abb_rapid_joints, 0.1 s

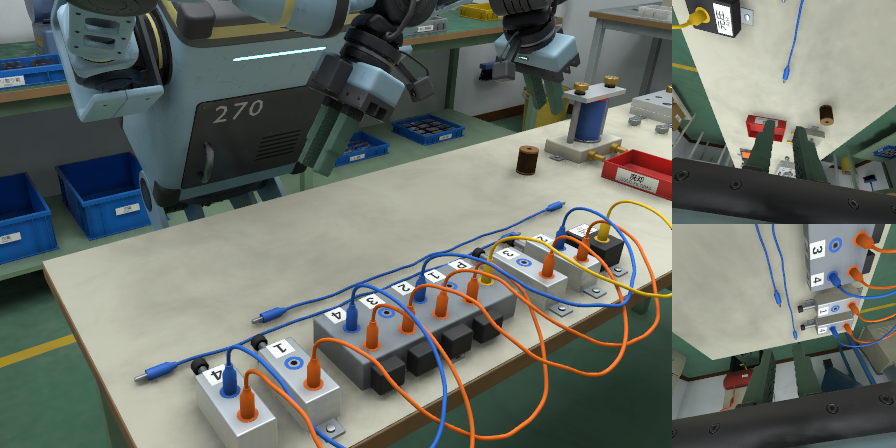R joints 151 15 -107 94 108 -110 -18, 484 -133 1006, -1 -53 -85, 100 -1 0, 22. L joints 157 40 -115 109 99 -109 -31, 476 304 1004, 0 52 -85, -100 1 1, 22. Torso joints 340. Base. Camera 1041 -502 1274, -72 51 -47, 58 82 1
T_ROB_R: MoveAbsJ [150.5,14.6,-107.3,94.0,108.3,-110.2,-17.8], vmax, fine, tool0;
T_ROB_R: g_MoveTo 21.5;
T_ROB_L: MoveAbsJ [156.7,40.5,-115.2,109.3,98.9,-108.8,-30.9], vmax, fine, tool0;
T_ROB_L: g_MoveTo 22.5;
Set_torso [340.3];
Set_base [0.0,0.0,0.0];

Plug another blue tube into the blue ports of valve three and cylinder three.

T_ROB_R: MoveAbsJ [150.5,14.9,-107.4,94.2,108.2,-110.1,-17.9], vmax, fine, tool0;
T_ROB_L: MoveAbsJ [156.7,40.1,-115.1,109.2,99.0,-108.8,-30.7], vmax, fine, tool0;
Set_base [0.1,10.8,0.0];
